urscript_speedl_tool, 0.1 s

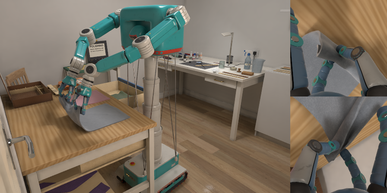R -497 447 1218, -40 87 -28, -68 -49 -54, 6, tips 0 -7 121, 75 0 122, 0 12 121, -76 0 122. L -366 450 1042, -41 87 -27, -68 -49 -54, 1, tips 0 4 123, 83 0 119, 0 -11 122, -75 0 122. Base. Camera 1383, -1 35 94, 100 2 0

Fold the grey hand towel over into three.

speedl(in_tool([0.000, 0.000, 0.000, 0.00, 0.00, 0.00]), a=5) # right
rq_move(255) # right
set_thumb([0.000, 0.000, 0.000]) # right
set_index([0.000, 0.000, 0.000]) # right
set_middle([0.000, 0.000, 0.000]) # right
set_ring([0.000, 0.000, 0.000]) # right
speedl(in_tool([0.000, 0.000, 0.000, 0.00, 0.00, 0.00]), a=5) # left
rq_move(255) # left
set_thumb([0.000, 0.000, 0.000]) # left
set_index([0.000, 0.000, 0.000]) # left
set_middle([0.000, 0.000, 0.000]) # left
set_ring([0.000, 0.000, 0.000]) # left
set_base([0.000, 0.000, 0.00])
